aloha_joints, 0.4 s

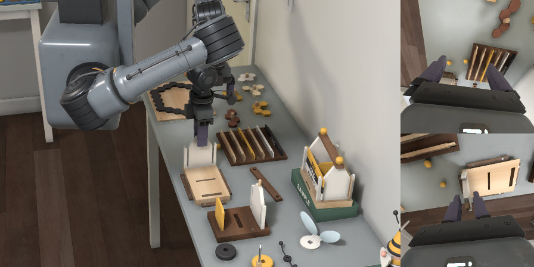R joints 120 1 -112 121 -56 15 14, 303 31 117, 0 1 -100, 25 -97 -1, 30. L joints 119 47 -115 137 -74 11 103, 340 205 142, 0 0 -100, 97 26 0, 94. Torso joints 523. Base. Camera 308 -1598 1165, 0 85 -53, 100 2 2
[2.081, 0.821, -2.000, 2.394, -1.290, 0.199, 1.792, 1.00, 2.089, 0.012, -1.955, 2.115, -0.982, 0.261, 0.252, 0.32, 0.523, 0.000, 0.000, 0.000]

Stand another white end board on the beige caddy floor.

[2.081, 0.820, -2.000, 2.394, -1.290, 0.198, 1.792, 1.00, 2.136, 0.031, -1.935, 2.125, -0.980, 0.310, 0.247, 0.32, 0.523, 0.000, 0.000, 0.000]
